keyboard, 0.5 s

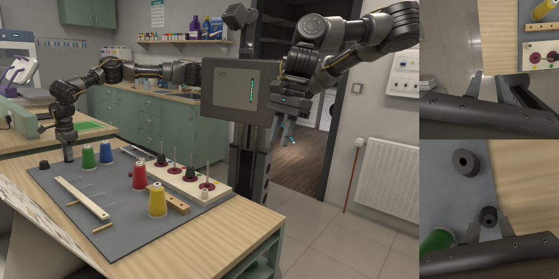R -596 446 1077, 0 100 0, -73 0 68, 34. L 197 211 687, -18 98 -10, -49 0 87, 30. Base. Camera 476, 1 30 95, 100 -4 0

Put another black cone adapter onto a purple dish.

R> d7 r39 s1 x34
